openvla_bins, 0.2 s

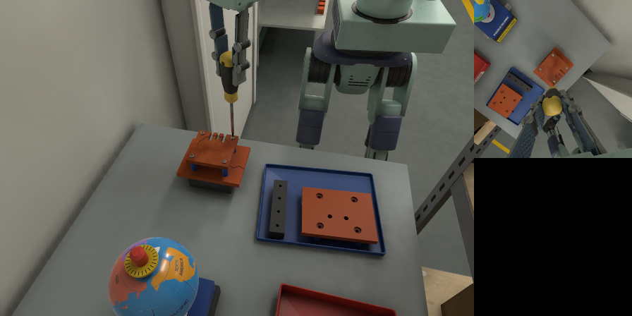R -11 -162 562, 2 67 75, -69 -53 49, 31. Base. Camera 589, -3 -66 -75

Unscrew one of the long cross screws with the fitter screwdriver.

127 129 128 131 185 191 40 128 128 128
